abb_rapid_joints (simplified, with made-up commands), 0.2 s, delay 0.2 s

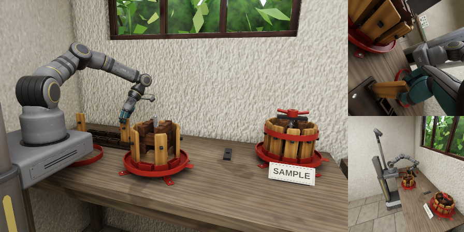R joints -17 61 -50 78 37 104 133, 427 -71 136, -1 34 -94, -100 -3 0, 12, tips 12 25 105, 21 49 105, 6 51 105. Torso joints 582. Base. Camera -474 -676 444, 90 35 -26, 37 -93 0
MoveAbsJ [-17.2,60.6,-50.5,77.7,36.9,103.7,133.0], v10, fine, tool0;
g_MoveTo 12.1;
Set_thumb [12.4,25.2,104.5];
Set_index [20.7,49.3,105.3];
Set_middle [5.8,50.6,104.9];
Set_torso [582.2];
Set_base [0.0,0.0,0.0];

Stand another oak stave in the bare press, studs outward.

MoveAbsJ [-17.3,60.6,-50.5,77.8,36.9,103.6,133.0], v10, fine, tool0;
g_MoveTo 0.0;
Set_thumb [13.7,37.3,101.3];
Set_index [19.4,43.1,103.8];
Set_middle [4.9,45.5,103.7];
Set_base [0.2,0.0,0.0];
